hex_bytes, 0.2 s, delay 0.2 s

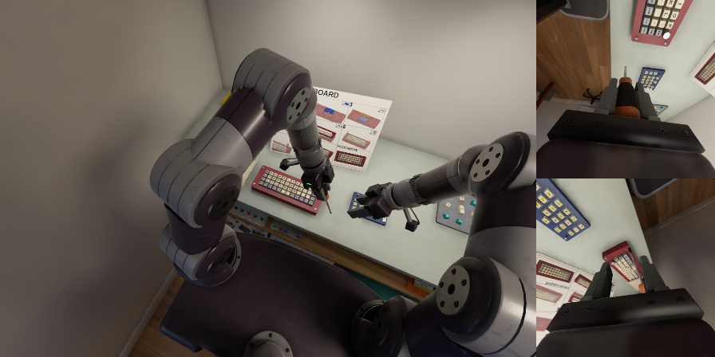R 276 697 296, -40 90 18, -63 -12 -77, 50. L 171 677 338, 36 92 -17, 46 -1 89, 30. Base. Head 24 60. Camera 1751, 0 87 50, 100 0 0

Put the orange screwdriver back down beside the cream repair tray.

72D87A7B87CC7067327688077CE7E186D71B3DAFFF800800800800800
